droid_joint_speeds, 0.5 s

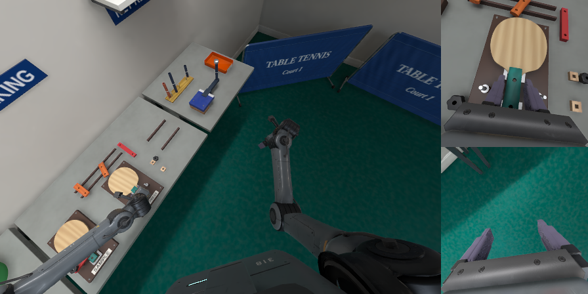R joints 8 -3 16 94 33 -94 109, 472 -356 96, 17 9 -98, 37 -93 -2, 94. L joints 20 63 -74 107 -1 -70 -59, 380 402 48, 45 44 -78, 71 -71 0, 41. Torso joints 577. Base. Camera 214 -14 864, 35 -9 -93, -24 -97 0

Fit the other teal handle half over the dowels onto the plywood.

[0.00, 0.00, 0.00, 0.00, 0.00, 0.00, 0.00, 0.00, -0.02, 0.07, 0.02, 0.20, -0.03, -0.13, 0.04, 0.99, 0.000, 0.000, 0.000, 0.000]
